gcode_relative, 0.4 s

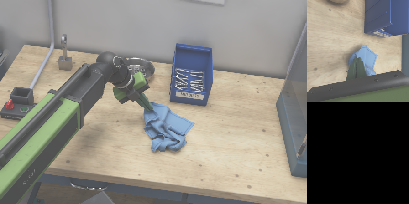R 298 -697 70, -20 -55 -81, -37 -72 58, 1. Camera -464 24 987, 54 -53 -65, -63 -77 10

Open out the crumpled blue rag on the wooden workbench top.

G91 G1 X7.6 Y8.9 Z33.3 A-12.2 B-3.8 C-6.8 S0.0
